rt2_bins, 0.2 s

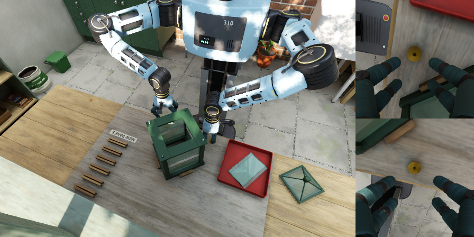R 352 -159 91, -1 0 -100, 23 -97 0, 52, tips 19 -34 131, 19 34 131, -19 34 131, -19 -34 131. L 387 63 62, 0 0 -100, 98 19 0, 38, tips 18 27 131, 19 -27 131, -19 -27 131, -19 27 131. Camera 846 125 810, -54 -25 -80, -35 93 -5

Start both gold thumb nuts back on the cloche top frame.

0 127 128 118 127 128 129 136 128 128 128 128 128 128 128 128 128 128 128 128 128 128 128 128 128 128 168 128 128 128 128 128 128 128 128 128 128 128 128
